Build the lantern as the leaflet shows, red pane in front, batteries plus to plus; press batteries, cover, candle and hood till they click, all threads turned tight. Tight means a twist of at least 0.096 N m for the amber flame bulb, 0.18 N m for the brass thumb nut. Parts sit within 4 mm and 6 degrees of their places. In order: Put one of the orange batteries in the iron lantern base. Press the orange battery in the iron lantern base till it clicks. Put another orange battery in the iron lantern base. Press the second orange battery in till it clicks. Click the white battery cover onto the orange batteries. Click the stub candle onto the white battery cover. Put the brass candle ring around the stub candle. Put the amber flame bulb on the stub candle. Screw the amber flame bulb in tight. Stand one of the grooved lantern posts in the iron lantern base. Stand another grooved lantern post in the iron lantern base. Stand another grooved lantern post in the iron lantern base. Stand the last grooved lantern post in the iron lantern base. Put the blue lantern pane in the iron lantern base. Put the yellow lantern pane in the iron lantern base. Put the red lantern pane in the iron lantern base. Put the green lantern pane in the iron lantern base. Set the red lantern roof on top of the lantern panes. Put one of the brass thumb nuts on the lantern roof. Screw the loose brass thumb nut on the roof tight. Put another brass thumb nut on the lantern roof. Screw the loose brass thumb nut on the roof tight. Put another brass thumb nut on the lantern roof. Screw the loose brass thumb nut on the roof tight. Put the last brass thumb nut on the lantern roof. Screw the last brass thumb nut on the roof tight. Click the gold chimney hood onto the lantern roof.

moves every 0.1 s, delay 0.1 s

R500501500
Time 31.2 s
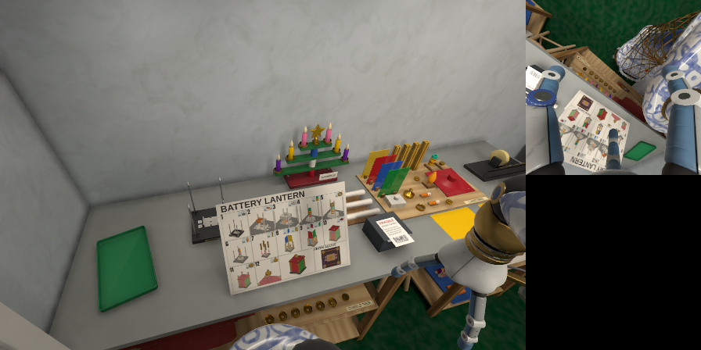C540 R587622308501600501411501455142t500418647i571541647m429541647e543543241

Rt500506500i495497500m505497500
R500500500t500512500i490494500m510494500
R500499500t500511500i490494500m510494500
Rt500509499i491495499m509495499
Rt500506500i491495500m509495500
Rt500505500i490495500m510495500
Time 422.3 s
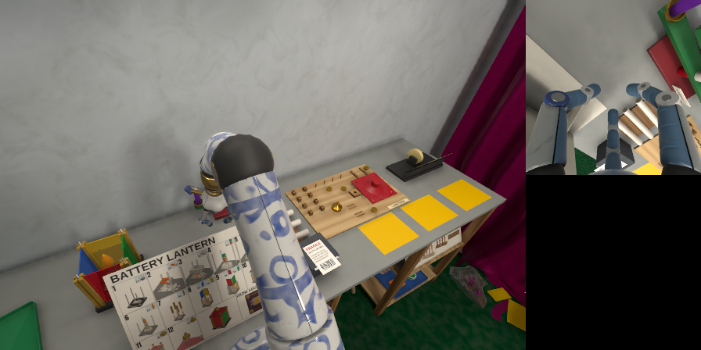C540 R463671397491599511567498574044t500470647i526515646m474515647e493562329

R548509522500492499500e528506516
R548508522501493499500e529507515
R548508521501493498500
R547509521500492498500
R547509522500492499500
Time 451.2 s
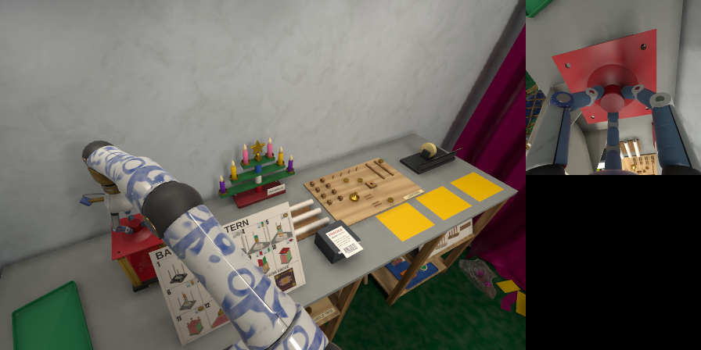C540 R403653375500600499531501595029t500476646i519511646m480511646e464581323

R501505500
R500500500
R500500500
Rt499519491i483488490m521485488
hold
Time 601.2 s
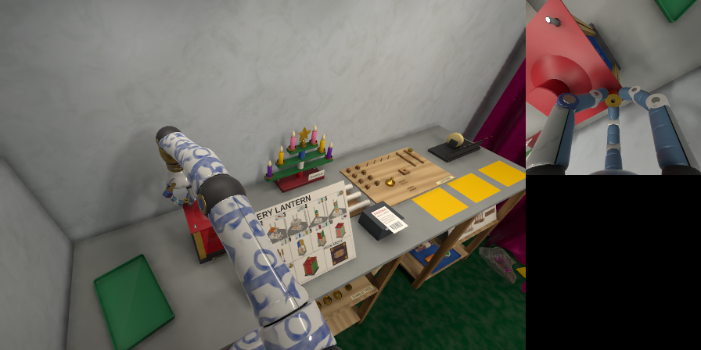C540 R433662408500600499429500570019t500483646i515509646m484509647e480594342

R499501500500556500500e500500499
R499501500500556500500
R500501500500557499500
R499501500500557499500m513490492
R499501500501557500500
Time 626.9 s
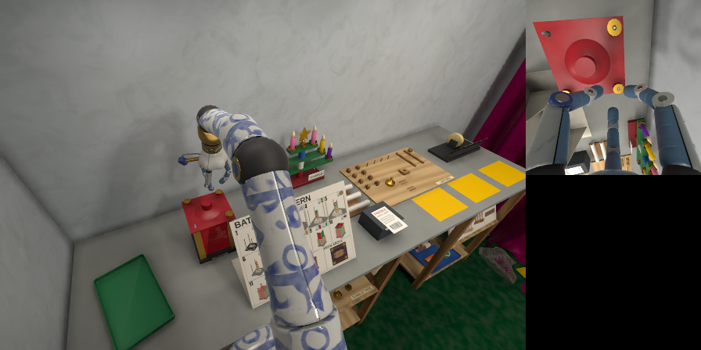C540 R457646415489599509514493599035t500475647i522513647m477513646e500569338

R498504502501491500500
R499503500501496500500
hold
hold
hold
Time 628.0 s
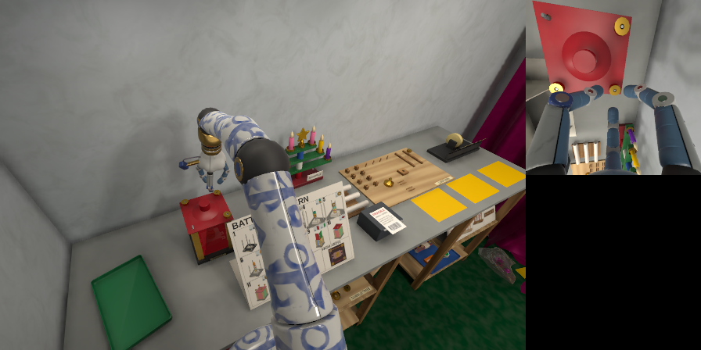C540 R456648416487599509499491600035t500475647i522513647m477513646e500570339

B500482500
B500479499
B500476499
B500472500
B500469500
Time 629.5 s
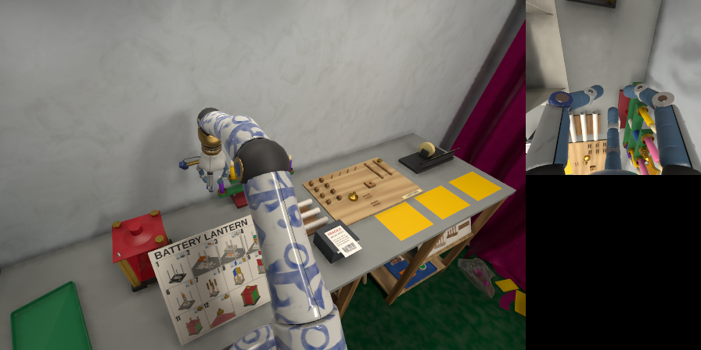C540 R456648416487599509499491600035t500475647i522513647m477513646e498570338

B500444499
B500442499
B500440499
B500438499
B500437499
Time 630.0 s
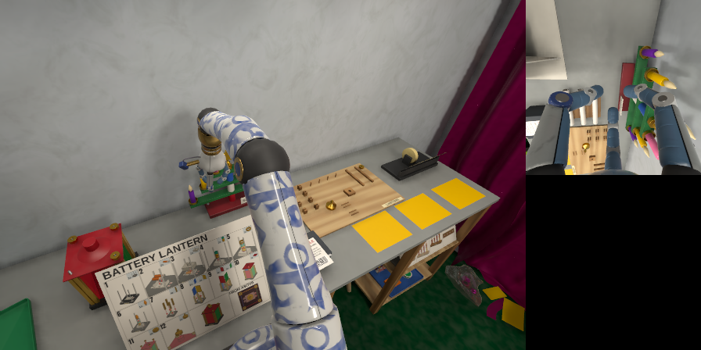C540 R456648416487599509499491600035t500475647i522513647m477513646e500570339

B500437500
B500436500
B500435499
B500434499
B500434499
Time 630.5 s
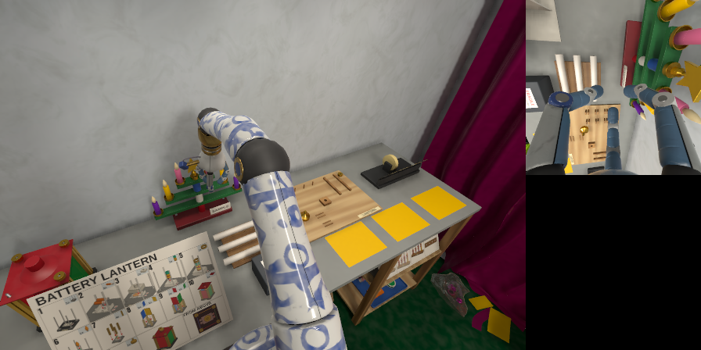C540 R456648416487599509499491600035t500475647i522513647m477513646e497570337

B500434499
B500434499
B500434499
B500434499
B500435499
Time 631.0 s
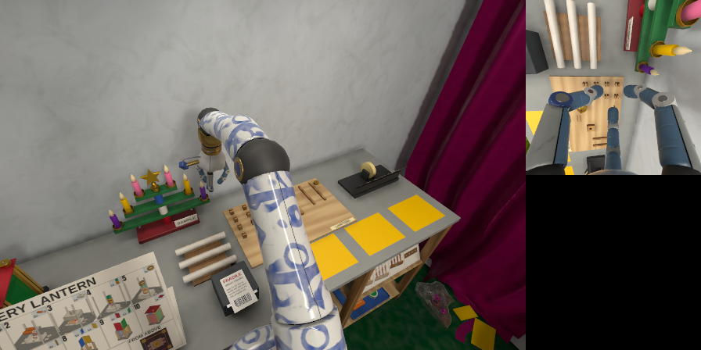C540 R456648416487599509499491600035t500475647i522513647m477513646e497570337

B500435499
B500436499
B500437499
B500439499
B500440499
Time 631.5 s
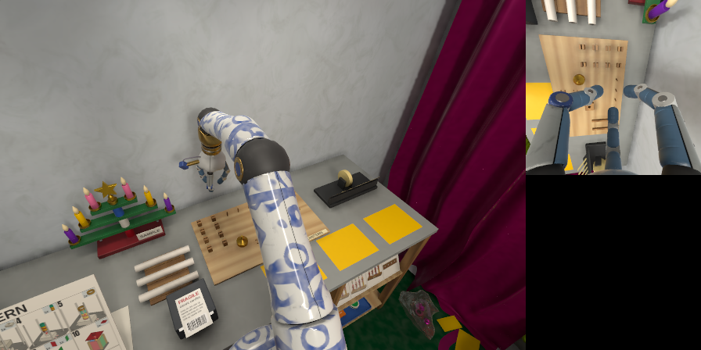C540 R456648416487599509499491600035t500475647i522513647m477513646e497570337

B500441499
B500443499
B500445499
B500446500
B500448500
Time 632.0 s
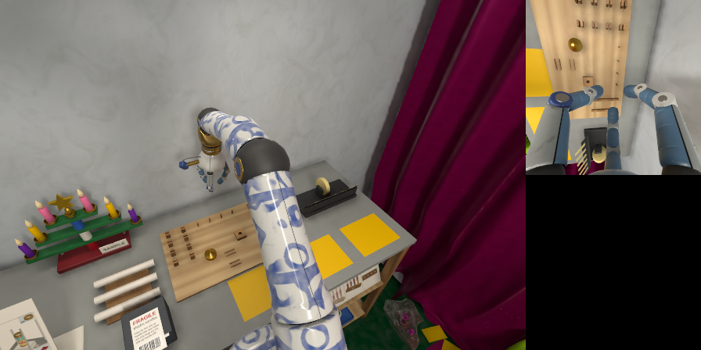C540 R456648416487599509499491600035t500475647i522513647m477513646e498570338

B500451499
B500453499
B500455499
B500458499
B500461500
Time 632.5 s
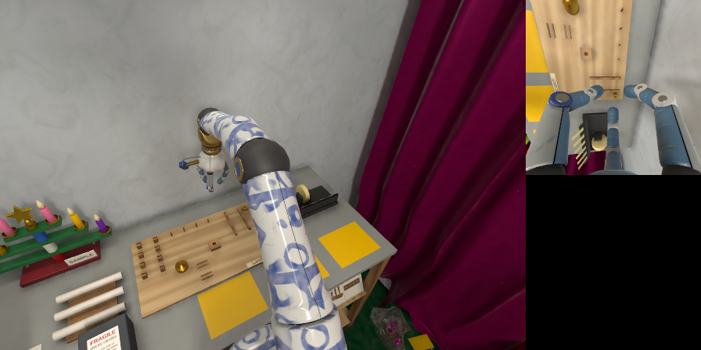C540 R456648416487599509499491600035t500475647i522513647m477513646e498570338

B500463500
B500466499
B500469499
B500472500
B500474500
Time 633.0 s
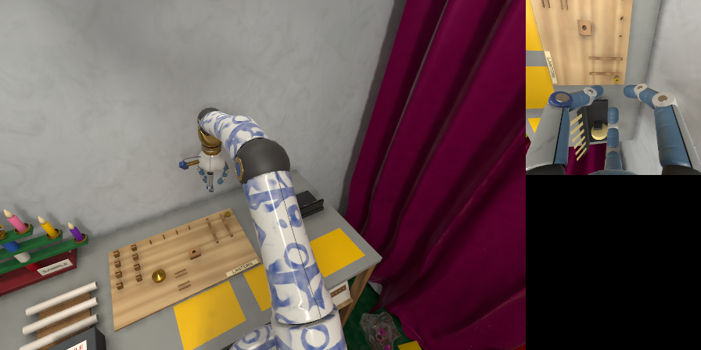C540 R456648416487599509499491600035t500475647i522513647m477513646e499570338

B500478500
B500481500
B500484499
B500488499
B500491500
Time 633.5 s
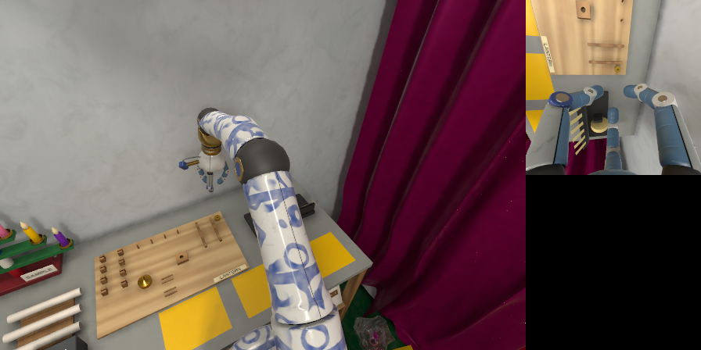C540 R456648416487599509499491600035t500475647i522513647m477513646e499570339

B500494500
hold
hold
hold
R499514504
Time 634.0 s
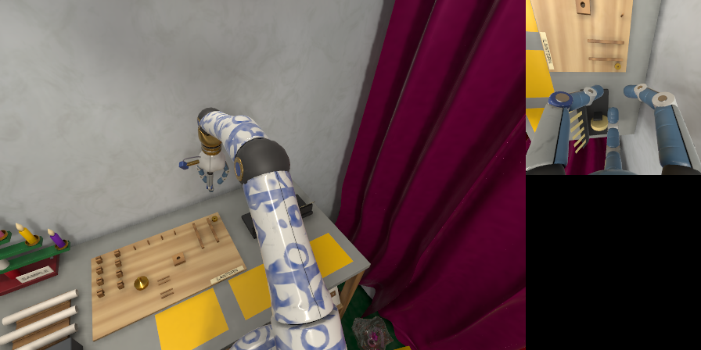C540 R456648416487599509499491600035t500475647i522513647m477513646e500570339

R497529508
R494543511
R493550513
R493554515
R493555515
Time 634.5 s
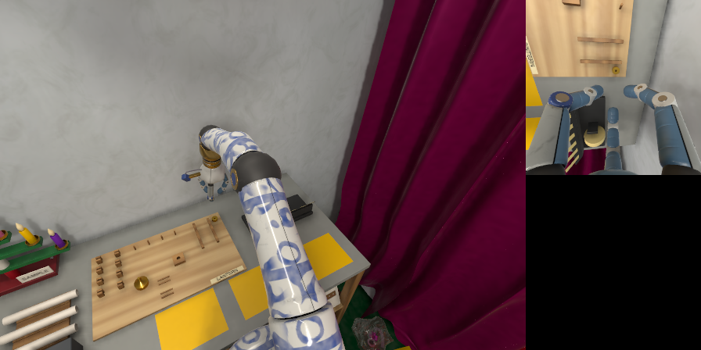C540 R453667421487599508499492600035t500475647i522513647m477513646e497581345

R493555515
R493552514
R495542510
R498529506
R499514502
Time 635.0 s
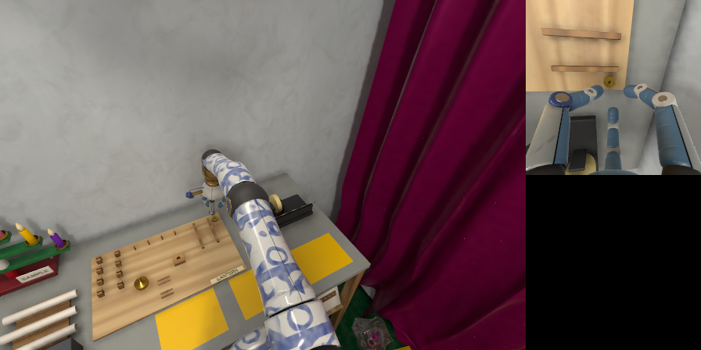C540 R450692427487599508499492600035t500475647i522513647m477513646e492606351

R499505501
hold
hold
hold
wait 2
R501512499
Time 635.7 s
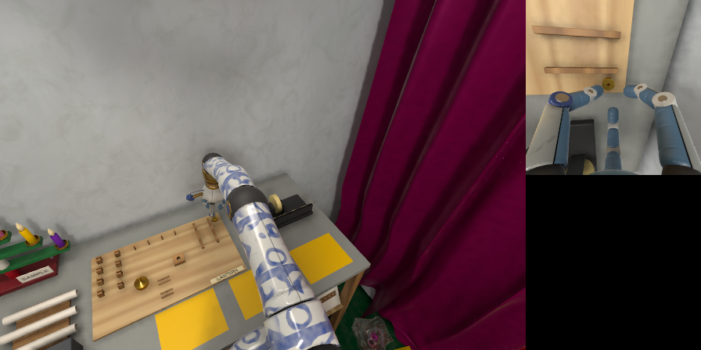C540 R450694428487599509499491600035t500475647i522513647m477513646e492610351

R501524498500499501500
R500528499
R500524500501500501500
R500517500
R500510500
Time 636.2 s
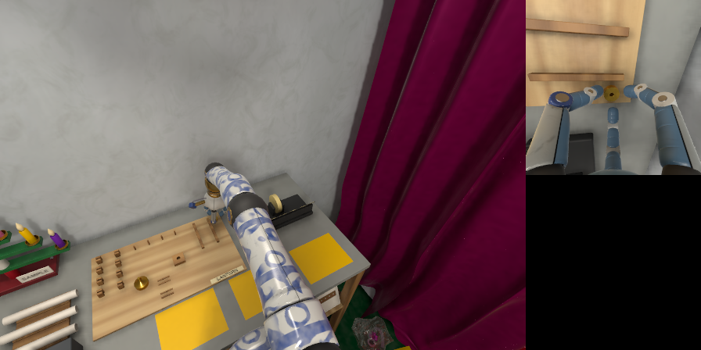C540 R450705427486599509499491600035t500475647i522513647m477513646e492616352

R500505500
hold
hold
Rt500503500i498498500m502499500
Rt500505500i496497500m504498500
Rt500505500
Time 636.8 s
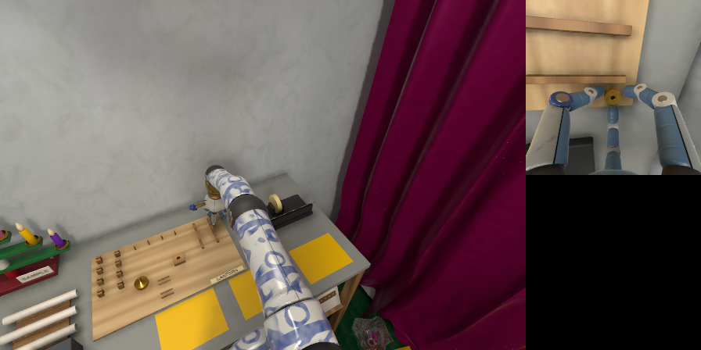C540 R450706427486599509499490600033t500476647i521512647m478512646e492617352

Rt500505500i496498500m504498500
Rt500505500i496498500m504498500
Rt500503500i496498500m504498500
Rt500499500i500499500m504498501
Rm504498500
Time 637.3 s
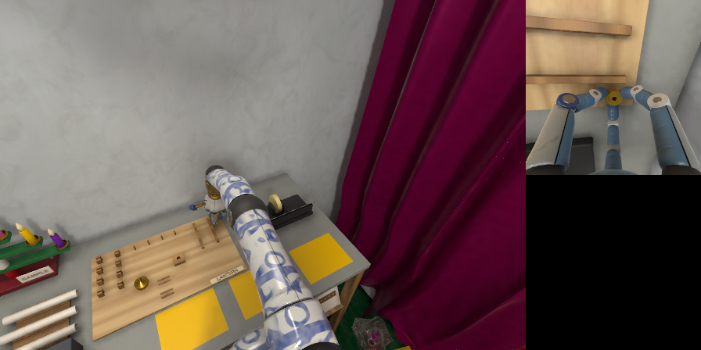C540 R450706427486599510499490600022t500481647i517511647m484509646e492617352

R500501500t500502499i498498499m501500500
Rt500506498i493496497m504498497
Rt500509497i489494496m507496496
hold
Ri491494496
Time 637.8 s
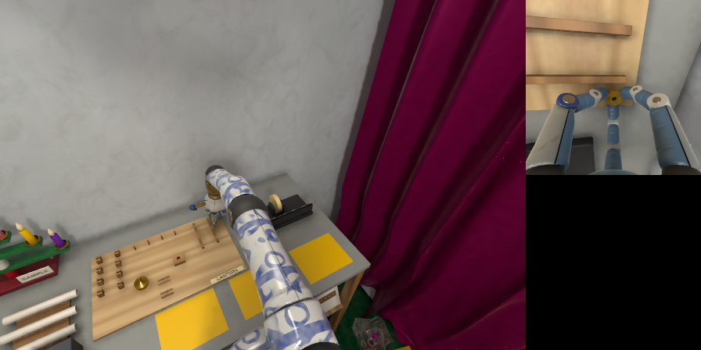C540 R450706427486599510499490600020t500482647i516510647m485508646e492617352

hold
Rm508496496
hold
hold
R498491497500497500500
R495482493500494500500
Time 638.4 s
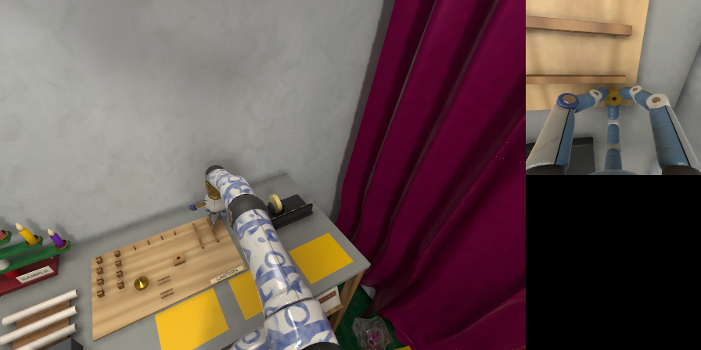C540 R450706427486599510499490600019t500482647i516510647m485508646e492617352

R491480487500489500500
R487483482499484500500m507497497
R485484480499481500500
R485485479500481500500
R485485479500481500500t500508497i489493494m509496496
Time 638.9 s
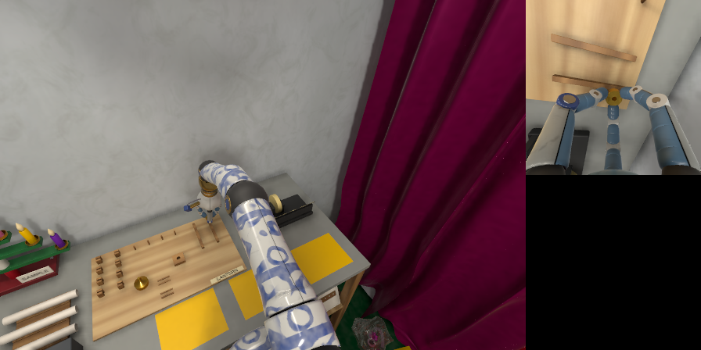C540 R445697420484599506476490597019t500482647i516510647m485508646e492604350

R485485479499481500500t500509496i488492493m510496495
R485485479499481500500m510495495
R485485480499481500500t500508497i490493495m509496496
R485485480499481499500t500506497i491494496m507497497
R484485479500481500500t500507497m508497497
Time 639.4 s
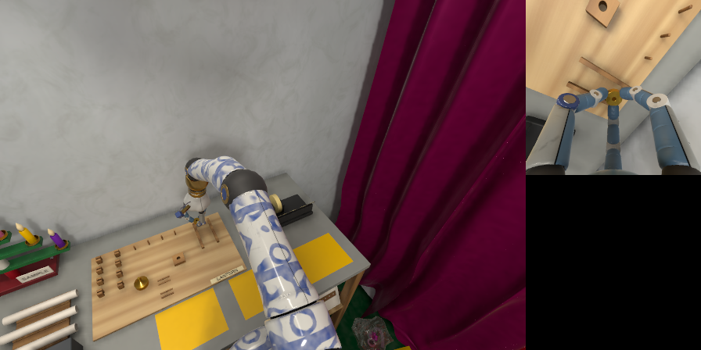C540 R436688409483599501444490582019t500483647i516510647m485508646e491594348

R484484479500481500500m507498497
R485484479499481500500
R485485480499481500500m507497497
R485486480499481500500
R485485480500481500500
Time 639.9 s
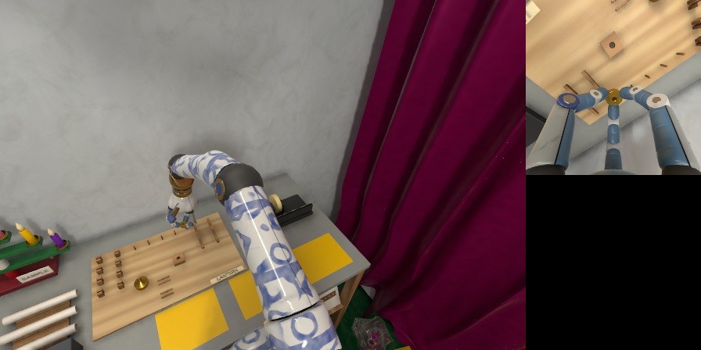C540 R428680397484599495419490558019t500483647i516510647m486509646e489588344

R484485479500481500500
R484485479500482499500
R484485479499482499500
R485485480499481500500
R485485480500481500500
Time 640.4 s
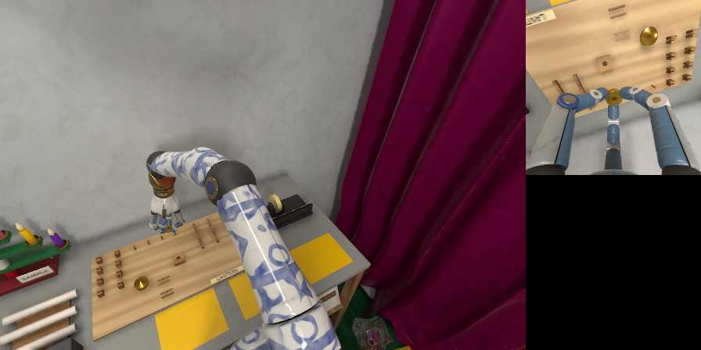C540 R420671386488599490404491526019t500483647i516510647m485509646e485583341

R484485479500481500500e494497495
R484485479500481500500
R485485480499481500500
R484485479499481500500
R484485479500481500500
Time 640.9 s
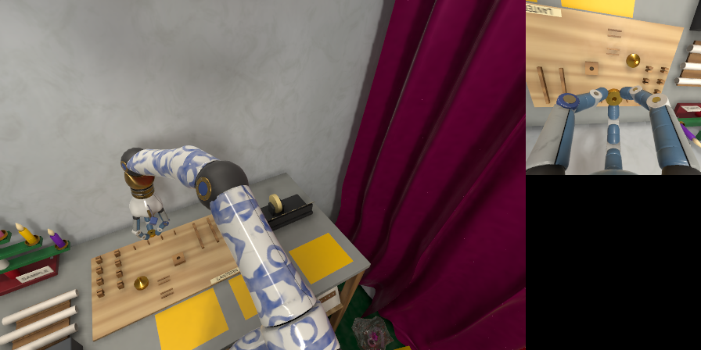C540 R412662375492599486401491491019t500483647i516510647m485509646e481581337

R485485479500481500500
R485485480500482499500
R484485480500482499500
R484485479500481500500
R485486479499482500500
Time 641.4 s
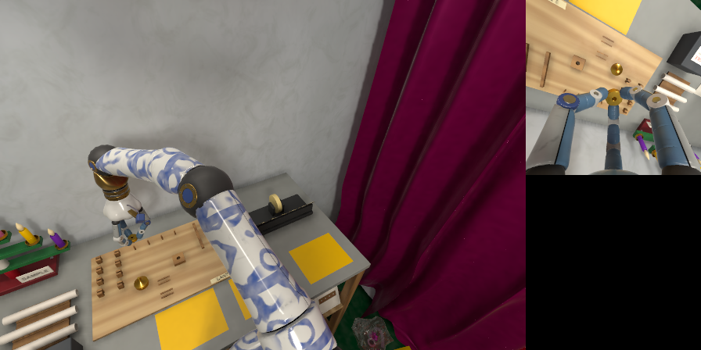C540 R404654364498599485410492458019t500483647i516510647m485509646e475581333

R489489484499486500500
R492494490500490500500
R497497495
hold
hold
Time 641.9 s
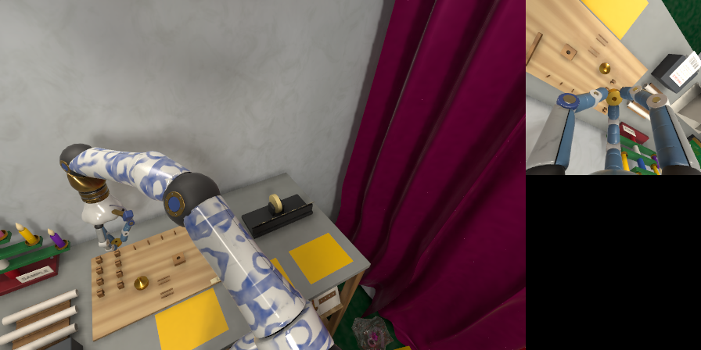C540 R398648356501599485422491438019t500483647i516510647m485509646e470581329

hold
R500501500
B500502500
B500505500
B500509500
B500512500
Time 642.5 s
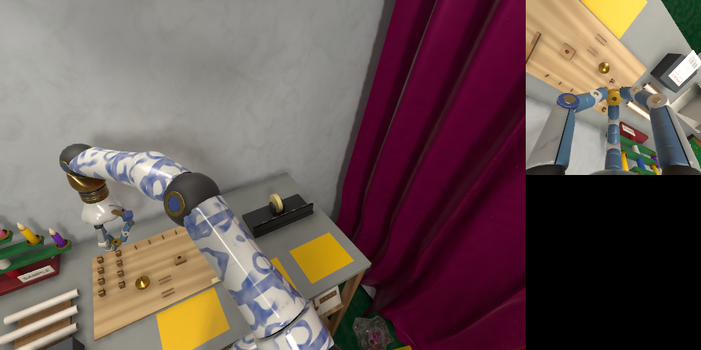C540 R398648356501599484422491439019t500483647i516510647m485509646e470581329

B500514500
Rt499507497i490495495 B500517500
B500520500
B500523500
B500525500
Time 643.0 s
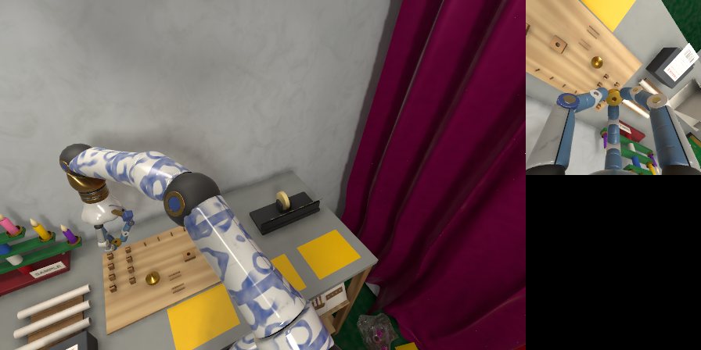C540 R398648356501599484422491439019t500483647i516511647m485509646e471581330

B500528500
B500530500
B500533500
B500535500
B500537500
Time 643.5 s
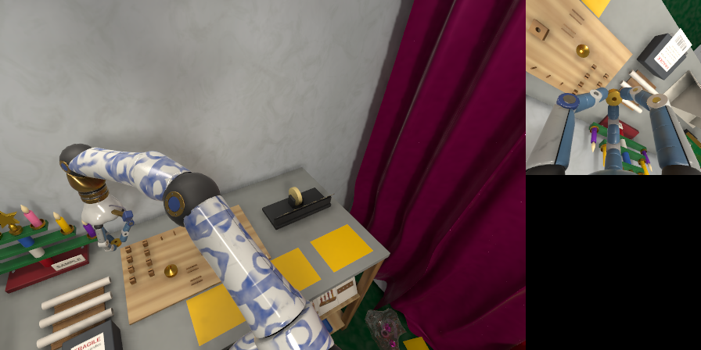C540 R398648356501599484422491439019t500483647i516511647m485509646e472581330

B499540500
B499542500
B500544500
B500545500
B500547500
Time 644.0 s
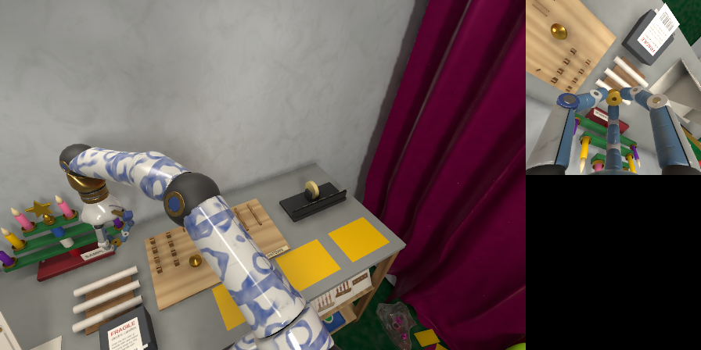C540 R398648356501599484422491439019t500483647i516511647m485509646e470581329

B500549500
B500550500
B500551500
B500553500
B500554500
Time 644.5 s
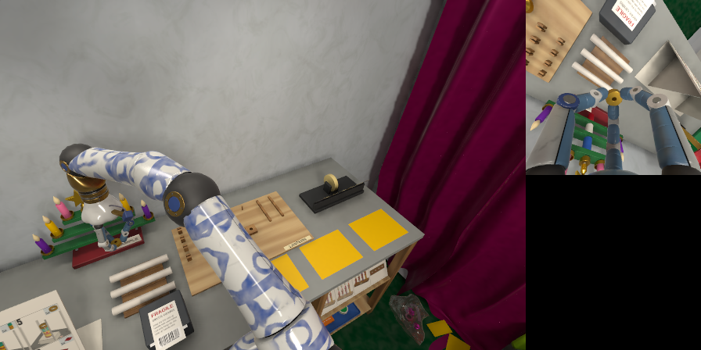C540 R398648356501599484422491439019t500483647i516511647m485509646e473581330

B500554500
B499555500
B499556500
B500556500
B500557500
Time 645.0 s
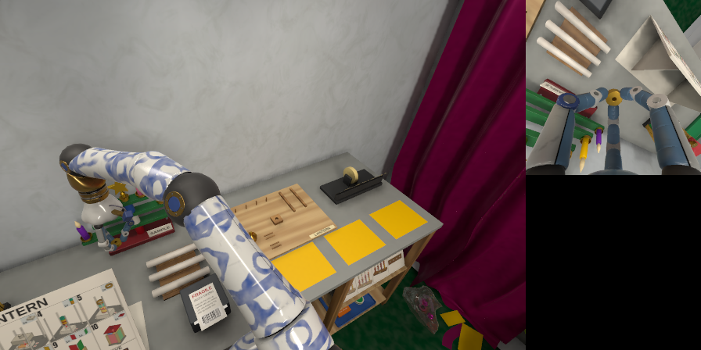C540 R398648356501599484422491439019t500483647i516511647m485509646e473581331

B500556500
B500557500
Rt499507497i491493495m507498497 B500556500
B500556500
B500555500
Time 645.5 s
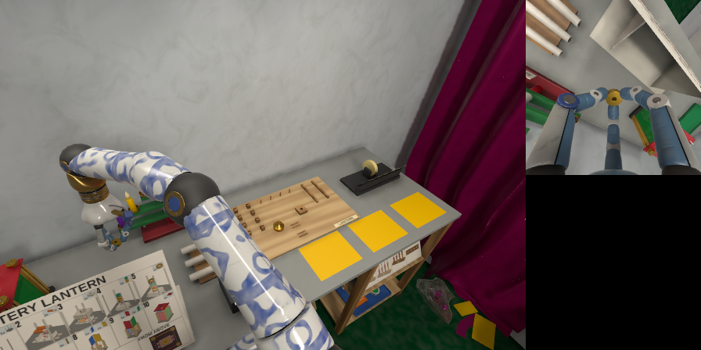C540 R398648356501599484422491439019t500483647i516510647m485509646e473581330

B500555500
B500554500
B499553500
B499552500
B500551500
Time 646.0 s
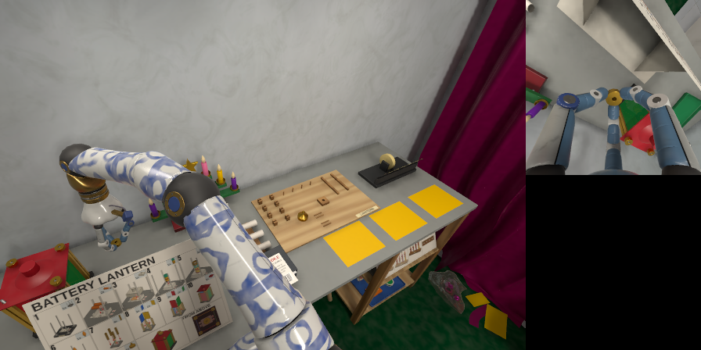C540 R398648356501599484422491439019t500483647i516510647m485509646e473581330

B500549500
B500548500
B500546500
B500544500
B500542500
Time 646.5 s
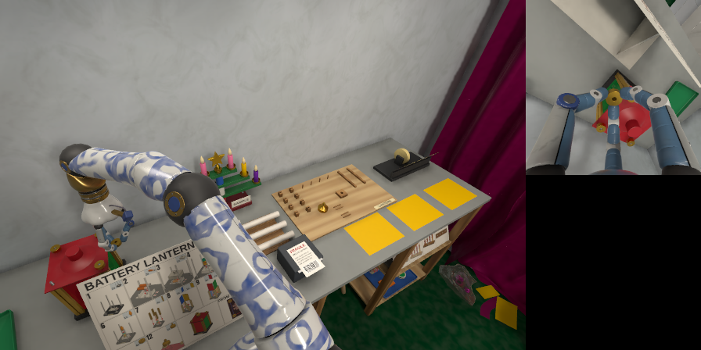C540 R398648356501599484422491439019t500483647i516510647m485509646e472581330

B500541500
B500539500
B500536500
B499533500
B499531500
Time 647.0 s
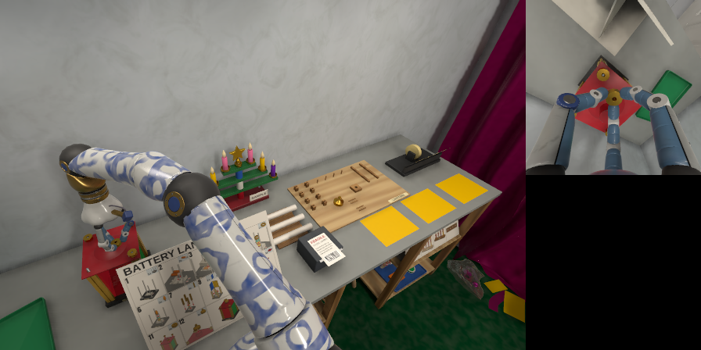C540 R398648356501599484422491439019t500483647i516510647m485509646e472581330

B500529500
B500527500
B500524500
B500521500
B500518500
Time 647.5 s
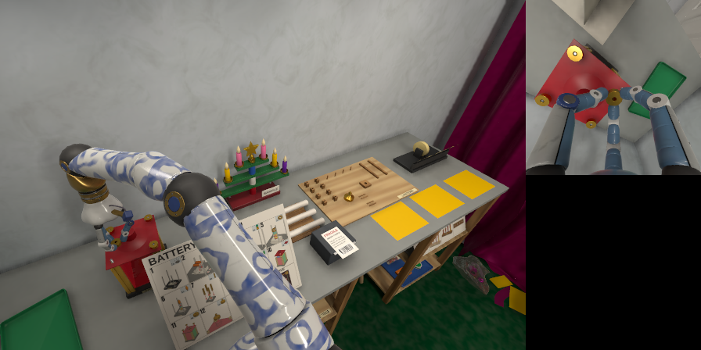C540 R398648356501599485422491439019t500483647i516510647m485509646e471581330

B500515500
B500512500
B500509500
Rt499507497i491495496 B500507500
hold
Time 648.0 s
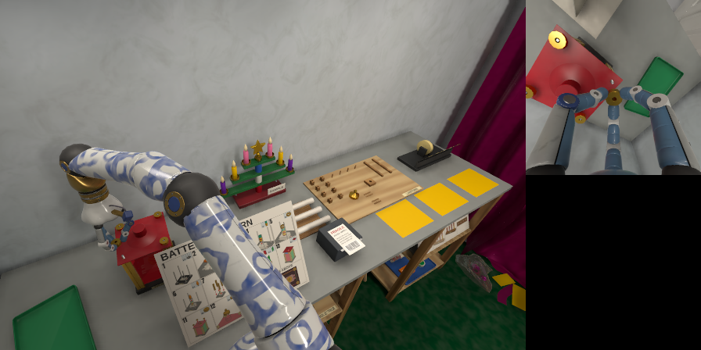C540 R398648356501599484422491439019t500483647i516510647m485509646e471581329

hold
hold
hold
hold
R503515498502500500500
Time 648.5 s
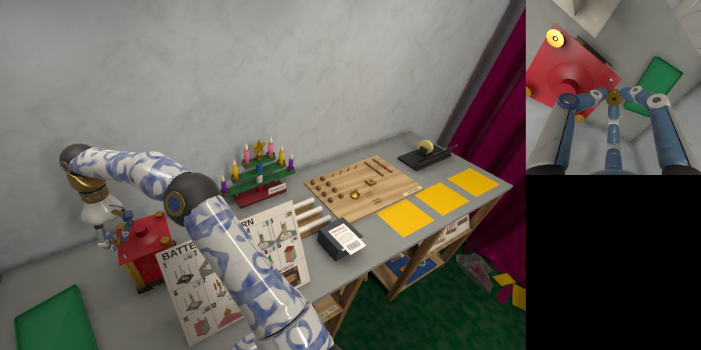C540 R398648356501599484422491439019t500483647i516511647m485509646e470581329

R505526496504500499500
R504520496t499507497i490494495m508497497
Ri489493494m509496496
Rt499507497i490494495m508497497
Rt499507497
